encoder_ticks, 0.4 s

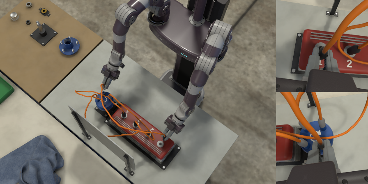R joints 5 28 53 89 -13 -34 3, 528 -205 196, 68 6 -73, 9 -100 0, 11. L joints 13 19 78 61 -33 -22 19, 544 251 186, 67 -6 -74, -7 -100 1, 15. Torso joints 889. Base. Camera 989 453 1852, -31 -27 -91, -63 77 -1
2110,2368,2655,3060,1899,1666,2086,11,2191,2266,2931,2739,1673,1803,2263,15,889,0,0,2048

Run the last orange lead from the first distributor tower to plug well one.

2106,2378,2654,3048,1910,1664,2083,0,2188,2284,2918,2727,1670,1809,2270,0,889,0,0,2048
